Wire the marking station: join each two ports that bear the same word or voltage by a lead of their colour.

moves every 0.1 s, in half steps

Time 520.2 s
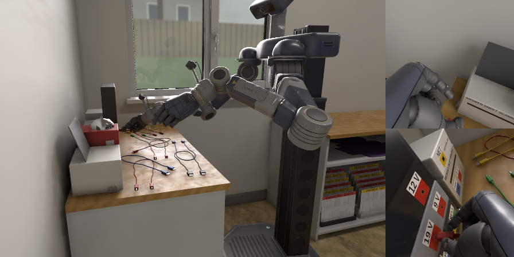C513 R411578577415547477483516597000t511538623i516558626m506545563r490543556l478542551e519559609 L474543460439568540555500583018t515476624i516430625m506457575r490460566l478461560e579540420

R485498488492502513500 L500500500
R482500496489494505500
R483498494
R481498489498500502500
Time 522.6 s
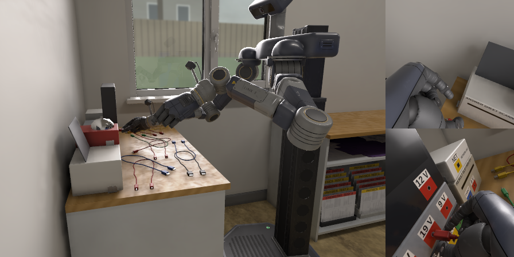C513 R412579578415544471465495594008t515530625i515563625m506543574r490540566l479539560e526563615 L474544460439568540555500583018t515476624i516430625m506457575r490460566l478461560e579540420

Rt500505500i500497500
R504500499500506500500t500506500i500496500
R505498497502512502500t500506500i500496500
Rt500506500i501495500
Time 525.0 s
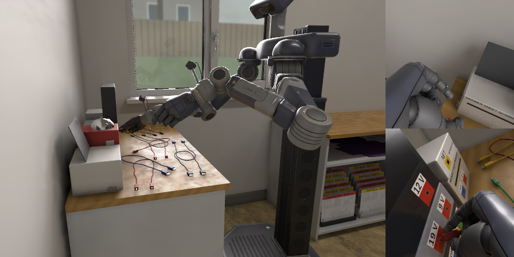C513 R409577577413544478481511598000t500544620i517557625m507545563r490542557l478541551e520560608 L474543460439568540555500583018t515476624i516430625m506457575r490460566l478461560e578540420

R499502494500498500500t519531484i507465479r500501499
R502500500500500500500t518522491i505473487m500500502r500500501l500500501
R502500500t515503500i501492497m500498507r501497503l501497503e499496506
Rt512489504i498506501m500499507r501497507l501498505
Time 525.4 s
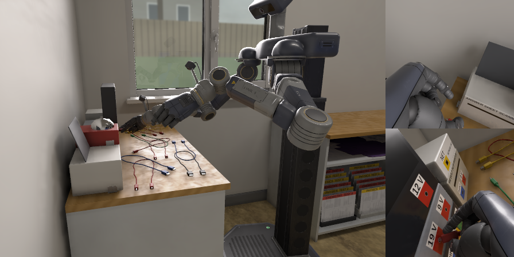C513 R409578577413544478482511598000t501540621i517556625m507544567r490541559l479540553e520560608 L474544460439568540555500583018t515476624i516430625m506457575r490460566l478461560e579540420

Rt513488503i498508501m499499508r500498508l500499504
R500498498t516490503i498508501r500500507l500500503
R502500500504496501500t512493501i499506500m500499504r499501505
R506500503510490503500t504498500i500502500m500500502r500501504l500500502
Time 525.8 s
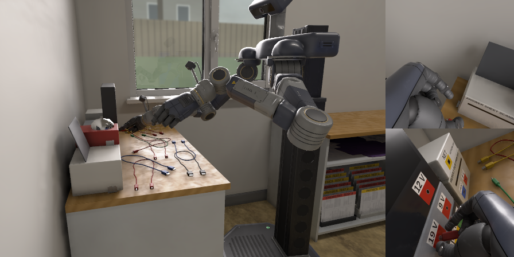C513 R409578577413544477479509597010t518529625i515565625m506543574r490540567l478539557e520560609 L474544460439568540555500583018t515476624i516430625m506457575r490460566l478461560e579540420

R507502507521478507500t499500500i500499500
R511504512533468509500t497502500r500500501l500500502
R513506512535464509500t497502500i500499500
R511504508529468506500r500500498l501500501
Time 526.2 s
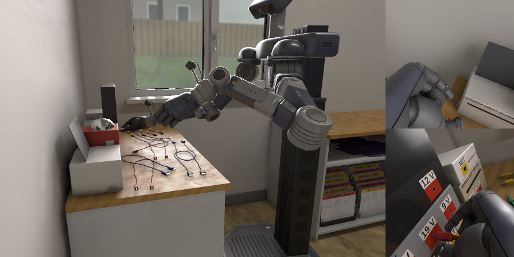C513 R412579578417546468457486589009t515530624i515563626m506544574r490540568l478539559e526562616 L474544460439568540555500583018t515476624i516430625m506457575r490460566l478461560e579540420

R508504503518482504500e513498526
Rr500500498e501496510
R502498502
R502498502500500500500
hold
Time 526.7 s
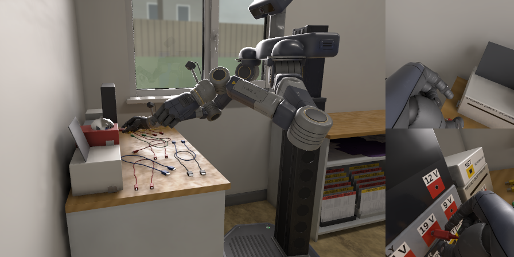C513 R412579578418547466453480586008t515530624i515563626m506544574r490540566l479539559e528562620 L474544460439568540555500583018t515476624i516430625m506457575r490460566l478461560e579540420

R502498500500502500500t500504500i500495500
R503498496498510502500t500505500
R503496494497520504500t500505500i500494500
Ri500498500
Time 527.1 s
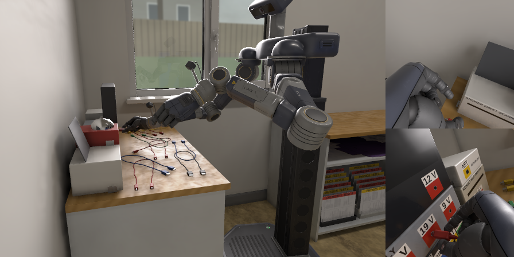C513 R412579578415545472460480589004t515533625i515560626m506544574r490540566l479539559e527563617 L474544460439568540555500583018t515476624i516430625m506457575r490460566l478461560e579540420

R502498498500506502500t502514495i503485494m500500499r500500498l500500499
Rt504530487i506470485m500500497r500500497l500500497
Rt506540479i509461477
Rm500500497r500500497
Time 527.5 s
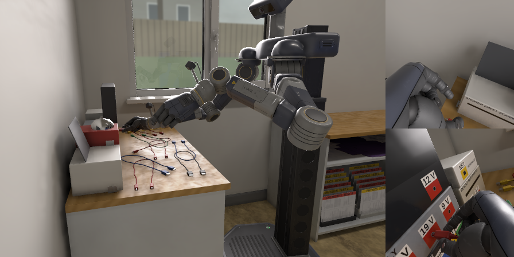C513 R412579578414545474463480591000t515536624i516557625m506544572r490540564l479539557e526563616 L474544460439568540555500583018t515476624i516430625m506457575r490460566l478461560e579540420

Ri508463478m500500497r500500497l501501498
R503498496496512501500m500500497l501501498
R499496490492522503500m500500497r500500497l501501498
R498494488492520501500i508462477m500500497l500500498
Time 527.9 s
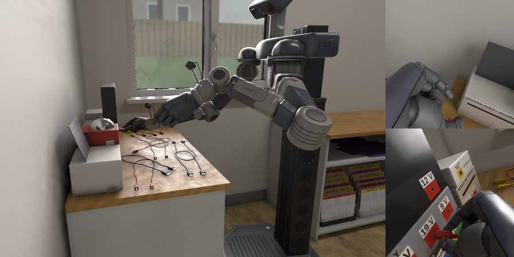C513 R412579577412543480470483594000t514537624i516558625m506544569r490540561l479540555e524562612 L474544460439568540555500583018t515476624i516430625m506457575r490460566l478461560e579540420

R493494489490512501500m500500497r500500497l500500498
R489496494488504498500
R484498498486498496500m500500497r500501498l500501498
R483496492488502498500
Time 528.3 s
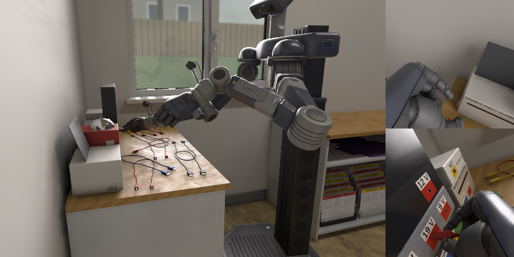C513 R411578577412543482476491597000t511538623i516558625m506544566r490540558l479541552e522562609 L474543460439568540555500583018t515476624i516430625m506457575r490460566l478461560e579540420

R484494484492508501500
R482496483494504501500t511535481i508461477m500501498r499501499l500501499
R482498485494498499500
R484500488
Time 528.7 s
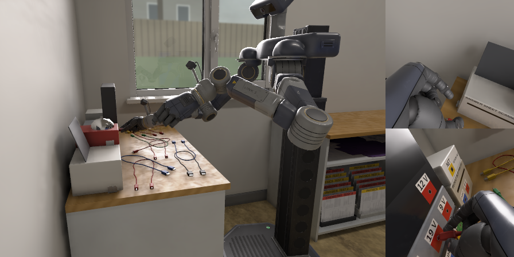C513 R410578577411543484481496598000t505541621i516558625m506545563r490542557l478542551e520560606 L474543460439568540555500583018t515476624i516430625m506457575r490460566l478461560e578540420

R485500488498496500500t515533483r500501499
hold
hold
R486500484503500505500
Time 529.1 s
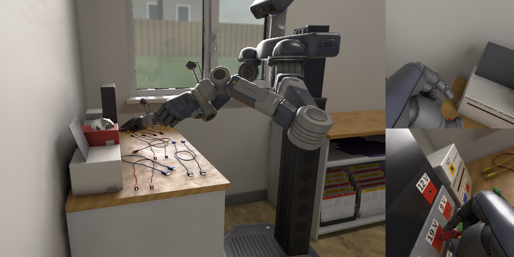C513 R410578576411543484481497598000t504541621i516558625m506545563r490542556l478542551e520560606 L474543460439568540555500583018t515476624i516430625m506457575r490460566l478461560e579540420

R487500480507502507500
R486502484505496505500
R484504488502490502500
R484504482505496505500
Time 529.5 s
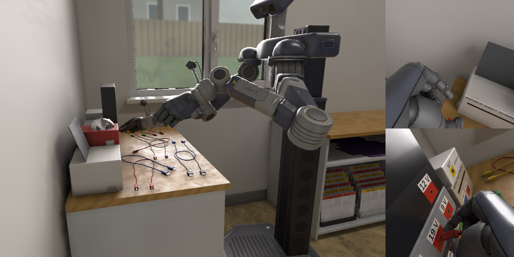C513 R410577576410541486482494598000t503542620i517558625m506545563r490542556l478542551e519560605 L474543460439568540555500583018t515476624i516430625m506457575r490460566l478461560e579540420

R485500476509504507500
hold
R482502481502494502500
hold
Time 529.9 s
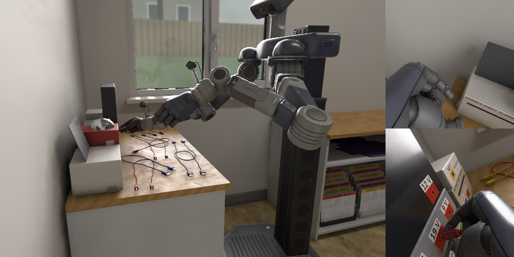C513 R409577575408539491486489598000t501544620i517559626m506545563r490542556l478542551e518559603 L474543460439568540555500583018t515476624i516430625m506457575r490460566l478461560e578540420

R484504484500492500500
hold
hold
R493502493500496500500t517529485r500501500
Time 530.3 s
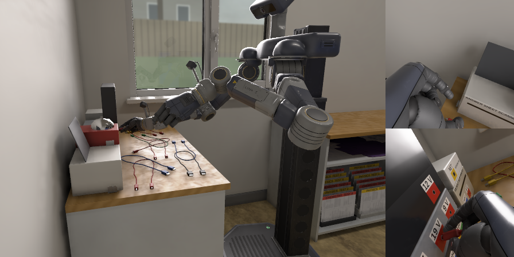C513 R409577575408539490485489598000t501544620i517558626m506545563r490542556l478542551e518559603 L474543460439568540555500583018t515476624i516430625m506457575r490460566l478461560e579540420

R500500500500500500500t517520492i505470485m500500502r500500502l500499501e501498506
R500500502t514502501i501489496m500499507r500499504l501498505e497496506
R500500498t512489504i499504500r500499506l501497506
Rt513488504i498507500r500499504l501498507
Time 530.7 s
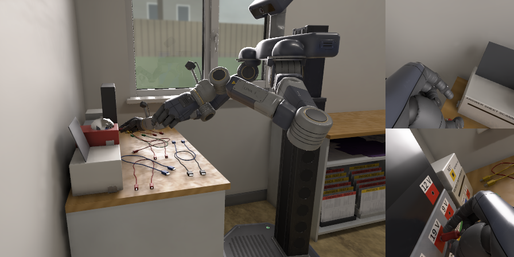C513 R410577576408539491486489598000t504538622i517558625m506544568r490542560l479540555e518559604 L474544460439568540555500583018t515476624i516430625m506457575r490460566l478461560e579540420

Rt514490503i498507500m500500502r500499503l500499504
R502500502500496500500i498505500m500500502r500499504
R503500505502490498500t505496501i499502500m500500502r500499505l500500501
R505502511508480497500i500499500m500500502r500500505
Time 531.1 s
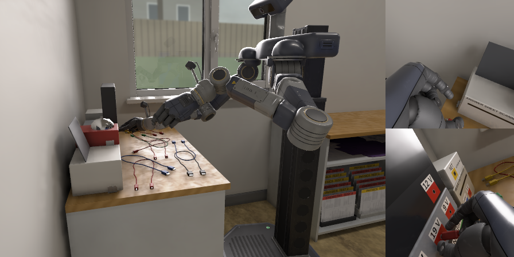C513 R410577575409540488482488598010t516530625i515565625m506544571r490540565l478539559e519560606 L474544460439568540555500583018t515476624i516430625m506457575r490460566l478461560e579540420

R508506515511472495500m500500502r500500505
R512506516511470495500t499500500
R512504514511474495500t498501500m500500502
R507502507506484497500
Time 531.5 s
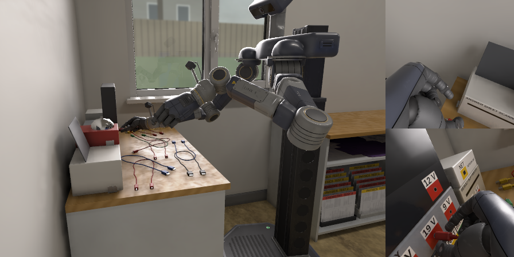C513 R412579578414545474462481591010t517529625i515564625m507544573r490540570l479539559e526563615 L474544460439568540555500583018t515476624i516430625m506457575r490460566l478461560e579540420

R504500503m500499501r500500499
Rr500500498
hold
R502498500500504502500t499506499i500496500r500500497
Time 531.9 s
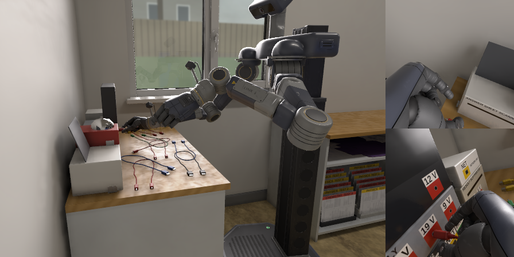C513 R412579578415545472460481589009t516530625i515563625m507543574r490540568l479539559e527563616 L474544460439568540555500583018t515476624i516430625m506457575r490460566l478461560e579540420

R503500496499518504500i500495500
R505502491499532506500t500506500i501495500e468490453
R505500491499524506500t500501500i500498500
Rt502516495i503483494m500500498r500500498l500500499
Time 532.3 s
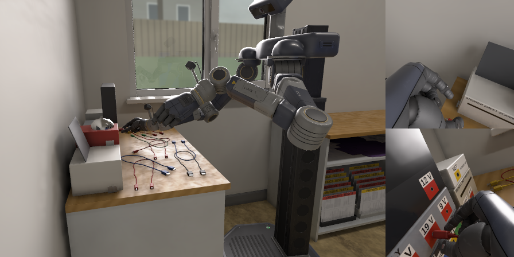C513 R412579577410542485475480595004t515534625i515562626m507543574r490540566l479539559e523562610 L474544460439568540555500583018t515476624i516430625m506457575r490460566l478461560e579540420

Rt504531486i506468485m500500497r500500497l501500497
Rt506539479i509460477m500500497
Rm500500497r500500497l501501497
Rt504534482i507464480m500500497r500500497l501501497
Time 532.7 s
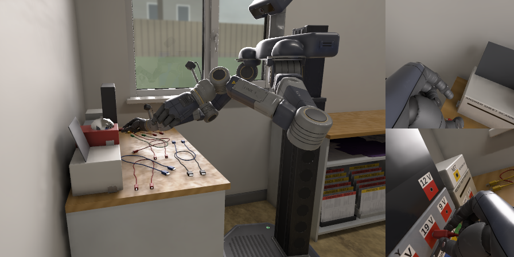C513 R412579577410542486475480595000t515537623i516559626m507543571r490540563l479539556e523562609 L474544460439568540555500583018t515476624i516430625m506457575r490460566l478461560e579540420

R502496500496498497500t503526488i506471486m500500497
R498494500494496497500t502518493i504478491m500500497r500500497l500500498
R494494497492500499500t501517494i503480492m500500497l500500498
R493494493490504499500t502519493i504478491m500500497r500500497l500500498
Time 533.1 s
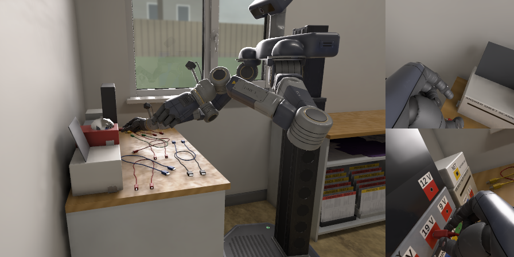C513 R412579577411543484475484595000t515537624i515560626m507544567r491540560l479540553e523562610 L474544460439568540555500583018t515476624i516430625m506457575r490460566l478461560e579540420

R489496494488502498500t503523491i505474489m500500497l500501498
R484498498486498496500t504527488i506471486m500500497r499501498
R485496494488504498500t505530486i506467484m500501498
R485494488492510501500t506533483i507464480l500501499
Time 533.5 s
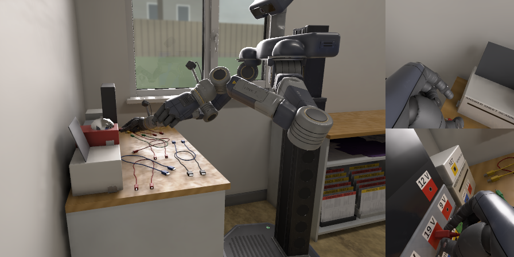C513 R411579576412543482477493597000t512538623i516559626m507544564r490541557l479541551e521561608 L474543460439568540555500583018t515476624i516430625m506457575r490460566l478461560e579540420

R484494488494506501500t507536480i508461477m500501499r500501499
R481498491494498499500t509535481
R483498494r500502499
hold
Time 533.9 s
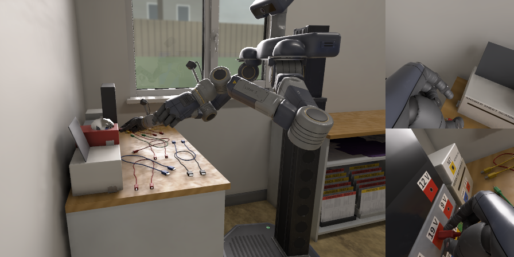C513 R410578576411543483480497598000t508540622i516559626m507545563r490542556l478542551e520560606 L474543460439568540555500583018t515476624i516430625m506457575r490460566l478461560e579540420

hold
R494500497500500502500t511530485i507465481m500500501l500500501
R502498500t509513495i503481492m500498503r500499502l501498502
R502498500t507492501i500502499m499500506r500498505l501498505
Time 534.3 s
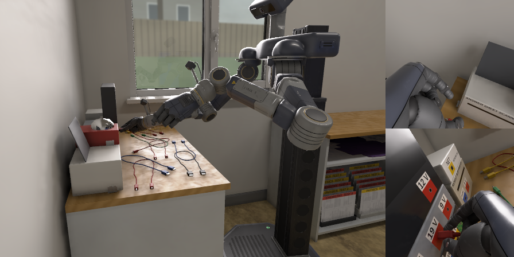C513 R410578576411543484481497598000t509538622i516559626m507544565r490542557l479540552e520561606 L474544460439568540555500583018t515476624i516430625m506457575r490460566l478461560e579540420

R504496501t506485502i499510500m499499506r500498509l501498507
R510486501t506484502i498512500m500500505l500499506
R522478505502498498500i498510500m500500502
R540472505503492496500t501496501i500503500m500500502r500500502l500500502e524512530
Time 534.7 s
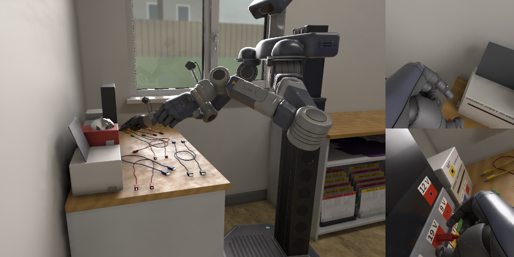C513 R413575576412544482479496598020t515523624i515571625m506544570r490540565l479539559e522562608 L474544460439568540555500583018t515476624i516430625m506457575r490460566l478461560e579540420

R554474501501482494500m500500502e541520542
R554496487502464488500t499501500i500498500m500500502e552524545
R548520472506450483500m500500502e552520545
R543530463509444481500m500500502e544510544
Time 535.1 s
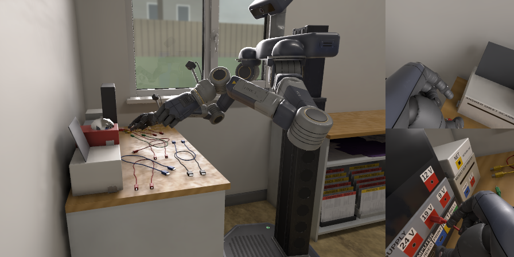C513 R425576571425553460451497587019t515523625i515570625m506543573r490540566l479539560e532566617 L474544460439568540555500583018t515476624i516430625m506457575r490460566l478461560e579540420

R542532461509444481500e534500545
R540532461510444483500e522488547
R537532463512446485500e508476547
R531538468512456487500e497474538
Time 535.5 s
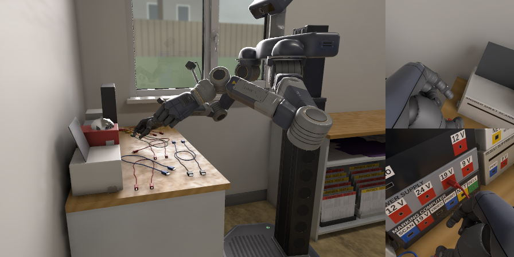C513 R434584562453565440420498561018t515523625i515570625m507543574r490540566l479539560e537564627 L474544460439568540555500583018t515476624i516430625m506457575r490460566l478461560e579540420

R520542474507468491500e491480523
R510538485505484495500e493490507
R503528492502494498500
R501514496
